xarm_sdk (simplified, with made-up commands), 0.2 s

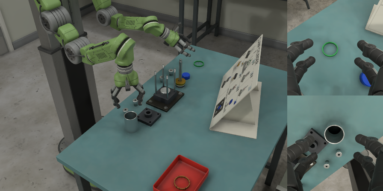R 560 -252 156, 0 -1 -100, -71 -71 0, 71, tips 19 -44 147, 18 43 147, -18 43 146, -18 -43 147. L 517 317 120, 60 52 -61, 66 -75 0, 77, tips 18 46 147, 18 -46 147, -18 -46 146, -18 46 146. Base. Camera 1224 -984 935, -49 62 -61, 81 59 -5
right.set_servo_cartesian([560.0, -251.7, 155.6, 179.8, -0.5, -44.8])
right.set_gripper_position(478)
right.move_thumb(18.6, -43.5, 146.7)
right.move_index(18.4, 43.4, 146.9)
right.move_middle(-18.4, 43.5, 146.5)
right.move_ring(-18.4, -43.2, 146.9)
left.set_servo_cartesian([517.5, 316.7, 120.0, 179.6, -52.6, 41.7])
left.set_gripper_position(516)
left.move_thumb(18.3, 46.2, 146.5)
left.move_index(18.4, -46.4, 146.9)
left.move_middle(-18.4, -46.3, 146.5)
left.move_ring(-18.4, 46.3, 146.3)
base.move(0.0, 0.0, 0.0)

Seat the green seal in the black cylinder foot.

right.set_servo_cartesian([560.0, -251.8, 155.5, 179.8, -0.5, -44.8])
right.move_thumb(18.6, -43.7, 146.7)
right.move_index(18.4, 43.8, 146.9)
right.move_middle(-18.4, 43.6, 146.9)
right.move_ring(-18.4, -43.3, 146.9)
left.set_servo_cartesian([543.3, 349.2, 90.3, 179.7, -69.2, 40.2])
left.move_thumb(18.3, 46.5, 146.5)
left.move_index(18.4, -46.7, 146.9)
left.move_middle(-18.4, -46.5, 146.5)
left.move_ring(-18.4, 46.6, 146.3)
base.move(-0.1, 0.0, 0.0)
